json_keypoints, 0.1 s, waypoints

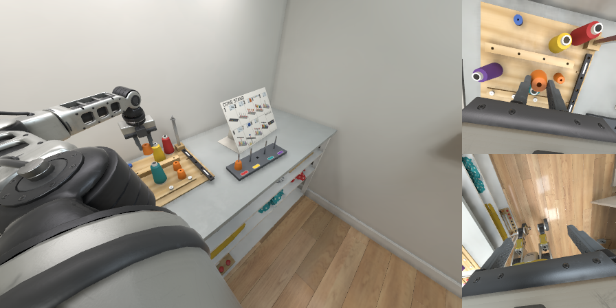R 374 -152 391, 0 0 -100, 0 -100 0, 110. L 169 699 185, 1 18 -98, 100 -4 0, 32. Base. Head 49 38. Camera 96 65 552, 51 60 -62, 76 -65 0
{"right": {"points": [373.9, -152.1, 511.4, 373.8, -87.0, 391.5, 373.8, -217.0, 391.4]}, "left": {"points": [168.6, 677.8, 302.8, 195.5, 698.1, 184.8, 143.4, 700.1, 184.7]}, "base": [0.0, 0.0, 0.000], "head": [0.863, 0.663]}

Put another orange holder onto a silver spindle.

{"right": {"points": [373.9, -152.0, 511.6, 373.9, -86.9, 391.7, 373.8, -216.9, 391.5]}, "left": {"points": [247.2, 616.2, 299.3, 268.7, 636.8, 181.2, 226.5, 637.8, 181.2]}, "base": [-0.3, 0.0, 0.000], "head": [0.857, 0.663]}
